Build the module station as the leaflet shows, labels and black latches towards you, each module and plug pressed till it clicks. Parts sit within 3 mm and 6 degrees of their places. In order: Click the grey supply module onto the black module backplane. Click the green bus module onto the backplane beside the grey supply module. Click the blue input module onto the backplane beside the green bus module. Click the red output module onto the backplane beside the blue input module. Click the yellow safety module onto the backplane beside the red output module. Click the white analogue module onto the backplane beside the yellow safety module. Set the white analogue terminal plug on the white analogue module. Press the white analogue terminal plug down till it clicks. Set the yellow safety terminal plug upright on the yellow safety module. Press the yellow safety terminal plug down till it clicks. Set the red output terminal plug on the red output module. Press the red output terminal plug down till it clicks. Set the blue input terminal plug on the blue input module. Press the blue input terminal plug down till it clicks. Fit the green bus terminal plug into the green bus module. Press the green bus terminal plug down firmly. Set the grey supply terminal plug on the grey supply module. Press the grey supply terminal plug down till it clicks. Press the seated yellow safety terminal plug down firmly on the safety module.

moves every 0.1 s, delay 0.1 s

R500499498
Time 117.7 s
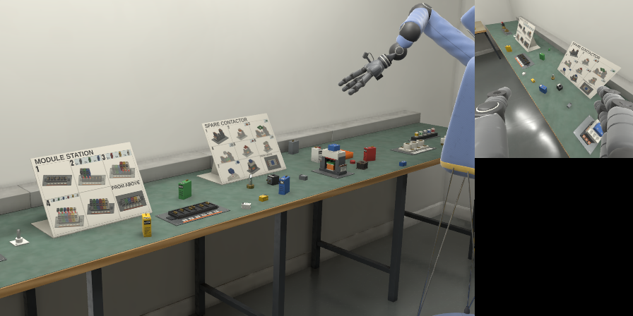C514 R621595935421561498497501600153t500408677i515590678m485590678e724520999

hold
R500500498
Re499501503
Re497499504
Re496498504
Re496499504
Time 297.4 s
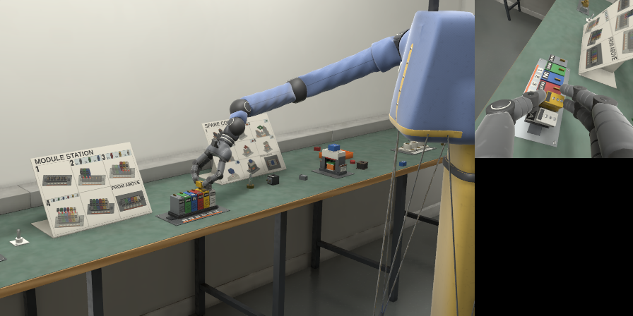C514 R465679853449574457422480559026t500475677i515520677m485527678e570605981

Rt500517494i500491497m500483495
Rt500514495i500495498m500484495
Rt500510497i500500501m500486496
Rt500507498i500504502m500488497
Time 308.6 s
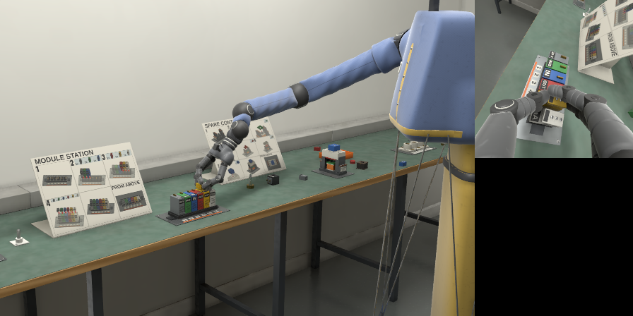C514 R466681851446576464425475561010t500482675i515498669m485531679e571610977

hold
R501503499t500524490m500456479
R502504499501500499500
R502505499
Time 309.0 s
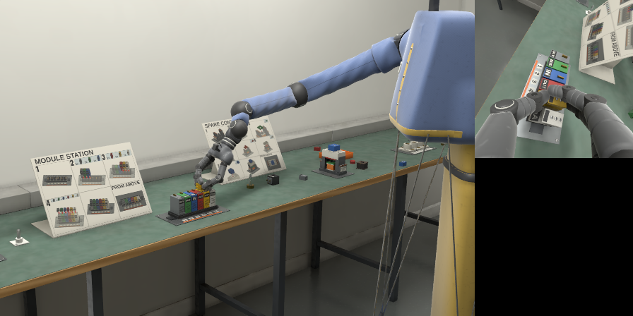C514 R466681851447577465424475561010t500482676i515498669m485531679e570609975

R502505498
R503506498t500522490i500499500m500458481
hold
Rt500522491i500499500m500456480
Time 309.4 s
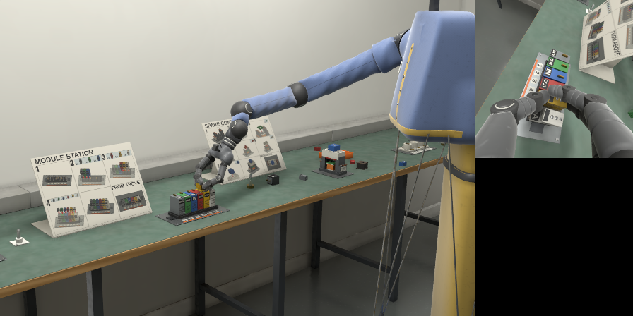C514 R466681851447577465424475561010t500482676i515498669m485531678e570609975

hold
hold
R502507499t500521491i500501500m500460482
R502508498t500520492m500462484
R503509498t500519492i500502500
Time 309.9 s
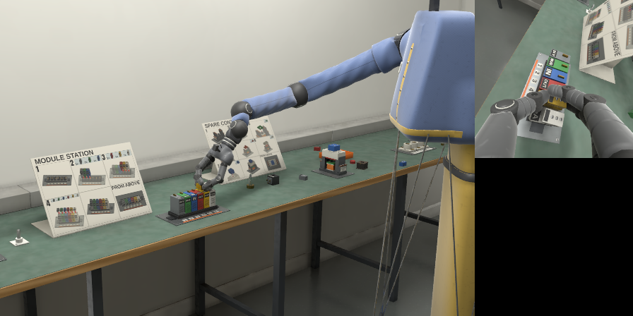C514 R466681851447577465424475560011t500482676i515498669m485531678e570609975

Rt500520492i500501500m500457481
R503509499t500528485i500499500m500465489
Rt500530483i500498499m500464488
hold
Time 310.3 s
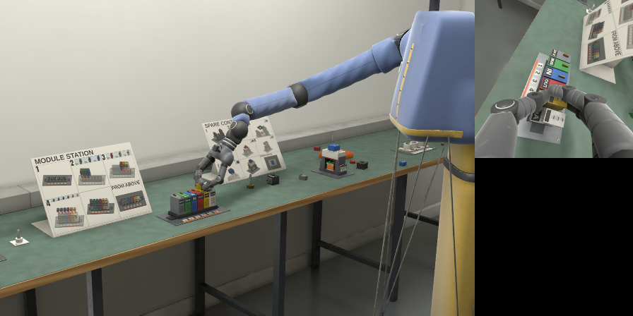C514 R467682851447577465424475561010t500483675i515499670m485533679e570610975

Rm500462486
Rt500531482i500494497m500459485
Rt500533480i500492496m500456483
R502507500t500535479i500491496m500455483
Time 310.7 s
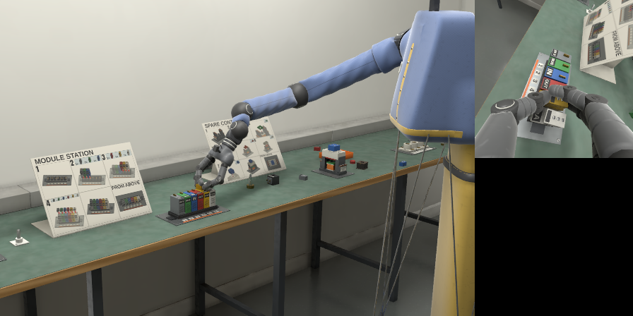C514 R467682851446577465424475561010t500485674i515499669m485533679e570610975

R502504500i500491496m500454482
R502502500t500527485i500493497m500464488e499498501
R502501500t500509496i500498499m500487497
Rt500499500i500501500m500500499
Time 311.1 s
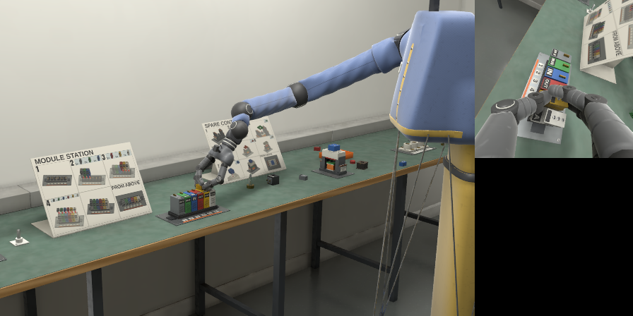C514 R467682851447577465424475561010t500485674i515499669m485534680e570609975

Rt500498500i500503500m500501500
Rt500497500i500504501m500502500
Rt500496500i500506501m500503500
Rt500483502i500530508m500509499
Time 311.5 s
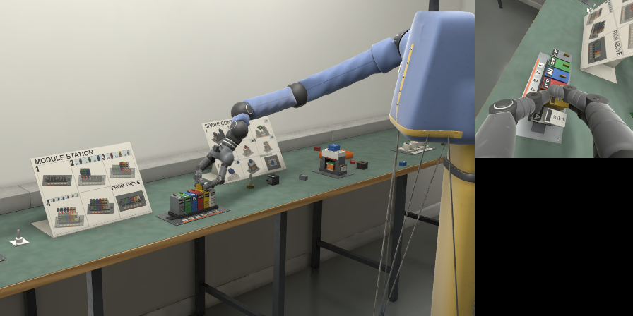C514 R467682851447577465424476561015t500481674i515500668m485537680e570609975

Rt500478502i500543509m500515498
Rt500478502i500549507m500509499
Rt500479502i500522503m500502499
Rt500480502i500504501m500495500
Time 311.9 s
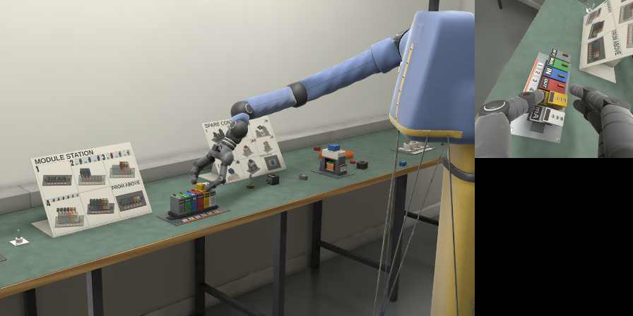C514 R467682852447578465424476561065t500461676i515547677m485548678e570609975

Rt500494501i500494501m500493500
Rt500502500m500494500
Rt500505500
Rt500504500
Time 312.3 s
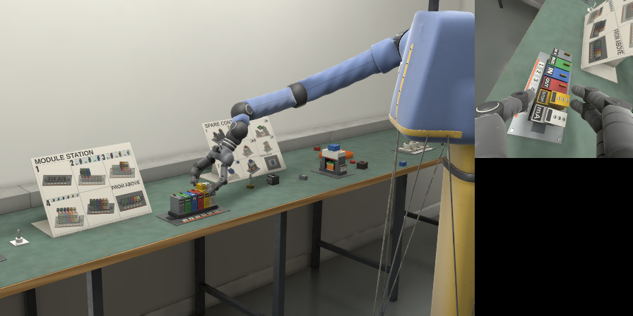C514 R467682851447578465424476560063t500456676i515541678m485542678e570609975

hold
hold
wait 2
R501497499
R501496499
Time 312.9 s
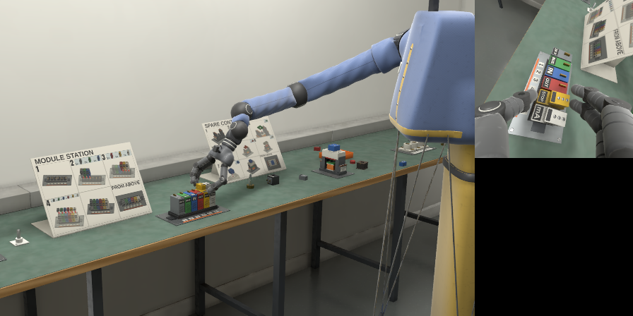C514 R467682851447578465424476560061t500458677i515541678m485541678e570609975

R501492499
R500486500
R497479502
R495476505e495488503
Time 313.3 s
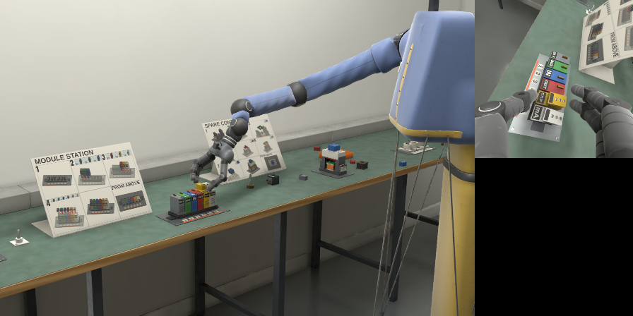C514 R466675852447578465424476560061t500458677i515541678m485541678e569607976

R497484504
hold
R501499498
hold
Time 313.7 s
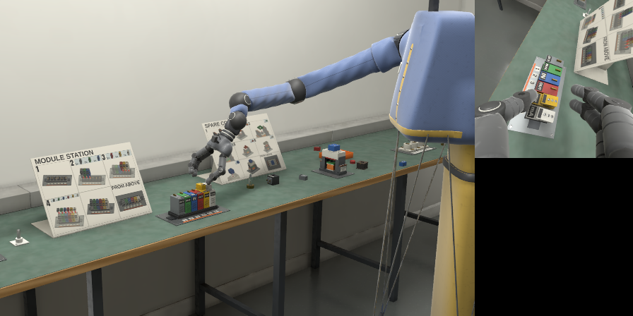C514 R465673853447578465424476560061t500458677i515541678m485541678e568605977

hold
hold
R493497507
R486496513
R484498515
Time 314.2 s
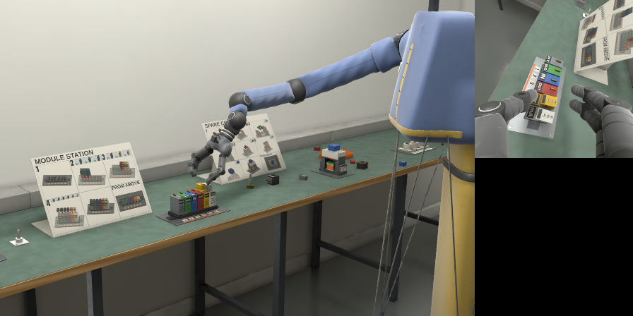C514 R462672856447578465424476560061t500458677i515541678m485541678e568604977

R487501512
R493504506
R499507501e500501499
R502508498
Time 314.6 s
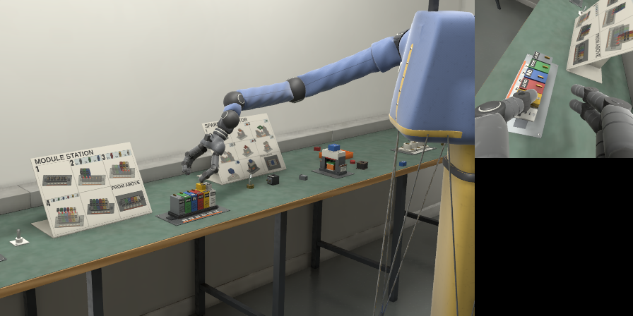C514 R458674859448578465424476560060t500459676i515541678m485541678e568604978

R503509498
R503513498
R502517499t500496501
R502519500
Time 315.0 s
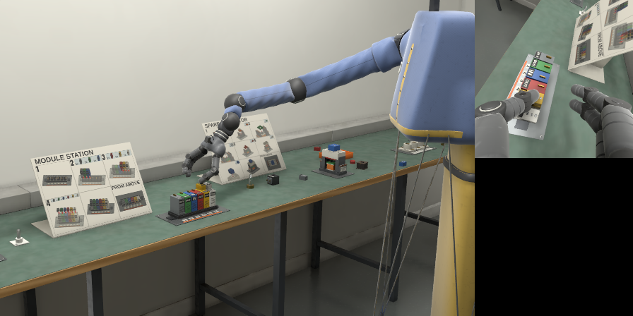C514 R459675858448577464424477561056t500462675i515541678m485541678e569605977

R502520502t500493503
Rt500490503
R500517501t500488504
Rt500487504
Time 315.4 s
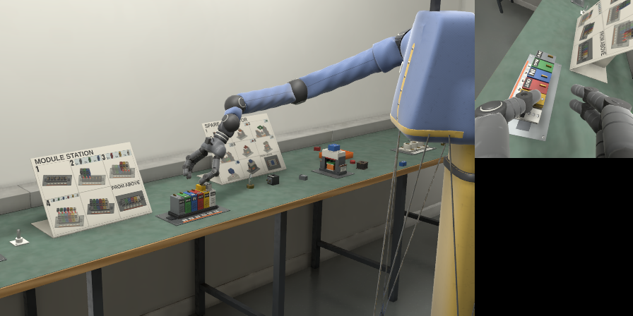C514 R459676858449577463424479561054t500465674i515541678m485541678e569606977

Rt500485504
Rt500484504
R501521500t500483504
R501524500t500483504
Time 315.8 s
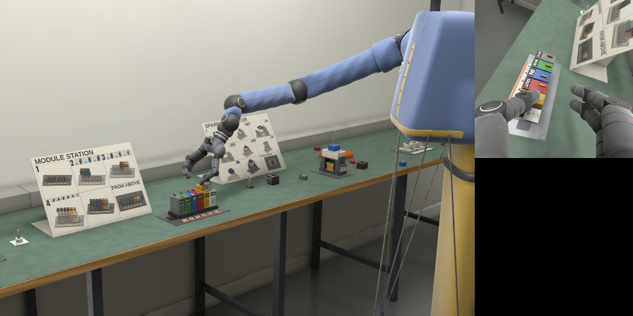C514 R459676858449577462424479561055t500463675i515541678m485541678e569606977

Rt500481504
R501522500t500480504
R500514501505500503500t500479504e500500500
R498505502t500478504e498495501
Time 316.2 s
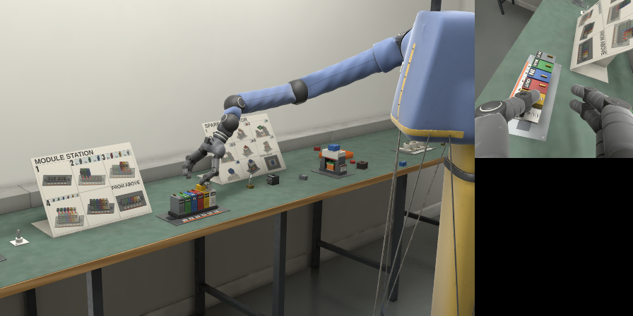C514 R459676859449577462423480561056t500463675i515541678m485541678e569606978

R499499501t500479504
R503493498t500482502
R514485489t500487501
R522478482t500491500
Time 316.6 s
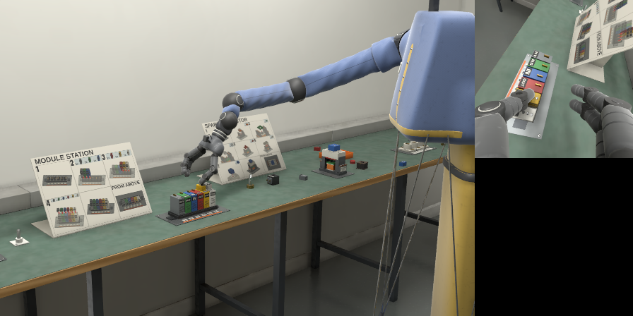C514 R458674860448578464424478561070t500449679i515541678m485541678e568604978

R518482486t500507499
R507492495t500514498
Rt500514498
hold
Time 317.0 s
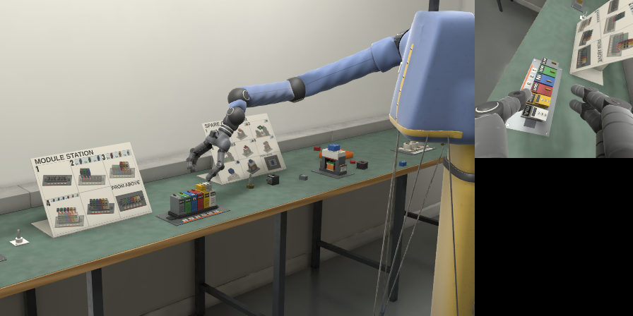C514 R463668855447577465424475560066t500452678i515541678m485541678e568603978

hold
hold
R508488508501500502500e501493511
R514477519503500505500
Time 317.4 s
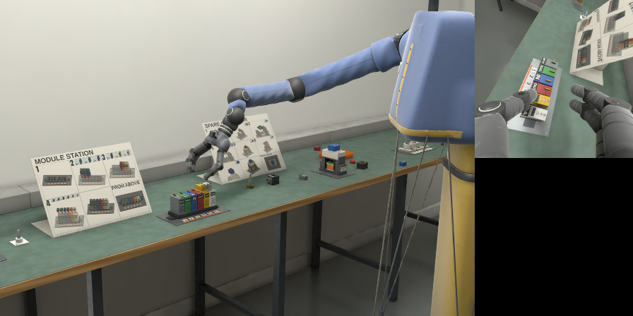C514 R464668856447577465424475560062t500457677i515541678m485541678e568602980

R521476531505501507500
R526483539506501508500e517494539
R527487543507501507500e519492541
R527489544508501506500e519491539
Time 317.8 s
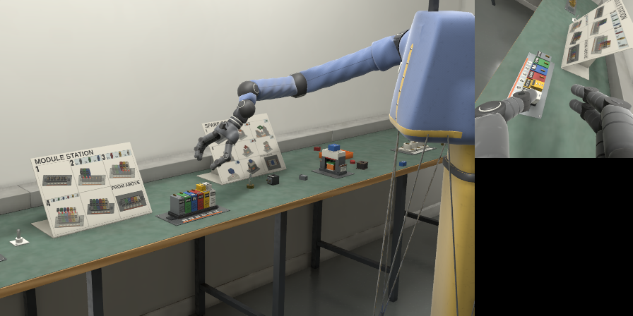C514 R473659871438573472428462559061t500457677i515541678m485541678e575598997

R527492544509501505500e519491536
R527493544509501504500e520491536
R527493544509500503500e521490535
R528494545509500502500e522489534
